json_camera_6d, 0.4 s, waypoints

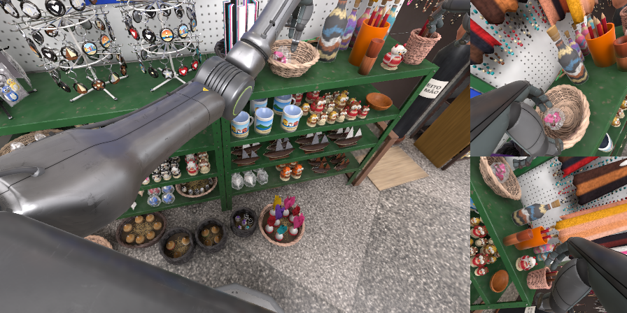R 600 -348 615, 43 18 88, -45 -80 39, 60, tips 17 16 148, 28 94 149, 8 95 149, -12 48 78, -25 47 71. L 189 -375 695, -4 59 81, -18 79 -59, 69, tips 18 -12 148, 28 -98 149, 8 -99 149, -11 -48 79, -26 -47 71. Camera 1300, 0 -63 -78
{"right": {"position": [0.600, -0.348, 0.615], "rotation": [-0.780, 0.567, 0.265, -0.452, -0.804, 0.386], "gripper": 0.060, "thumb": [0.017, 0.016, 0.148], "index": [0.028, 0.094, 0.149], "middle": [0.008, 0.095, 0.149], "ring": [-0.012, 0.048, 0.078], "little": [-0.025, 0.047, 0.071]}, "left": {"position": [0.189, -0.375, 0.695], "rotation": [0.984, 0.163, -0.075, -0.175, 0.791, -0.586], "gripper": 0.069, "thumb": [0.018, -0.012, 0.148], "index": [0.028, -0.098, 0.149], "middle": [0.008, -0.099, 0.149], "ring": [-0.011, -0.048, 0.079], "little": [-0.026, -0.047, 0.071]}}

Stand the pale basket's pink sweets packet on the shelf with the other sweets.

{"right": {"position": [0.600, -0.348, 0.615], "rotation": [-0.781, 0.566, 0.264, -0.453, -0.804, 0.386], "gripper": 0.060, "thumb": [0.017, 0.016, 0.148], "index": [0.028, 0.094, 0.149], "middle": [0.007, 0.094, 0.149], "ring": [-0.012, 0.048, 0.078], "little": [-0.026, 0.047, 0.070]}, "left": {"position": [0.180, -0.401, 0.755], "rotation": [1.000, -0.012, 0.009, 0.015, 0.776, -0.631], "gripper": 0.069, "thumb": [0.018, -0.013, 0.148], "index": [0.028, -0.099, 0.149], "middle": [0.008, -0.099, 0.149], "ring": [-0.011, -0.048, 0.079], "little": [-0.025, -0.047, 0.071]}}
